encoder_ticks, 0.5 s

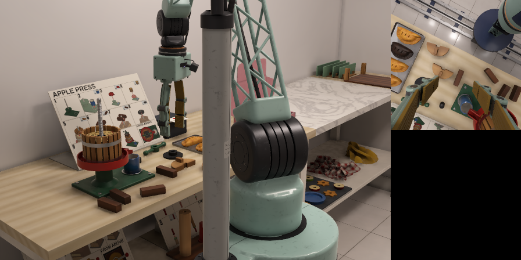R joints 20 23 123 3 35 135, 591 -194 176, 0 3 -100, -40 92 2, 98. Torso joints 64. Base. Camera -640 832 683, 70 -64 -31, -68 -73 -1
2275,2305,3444,2079,2448,3579,98,64,0,0,2048

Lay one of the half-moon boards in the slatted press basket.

2391,2375,3467,2047,2349,3568,38,64,0,0,2048
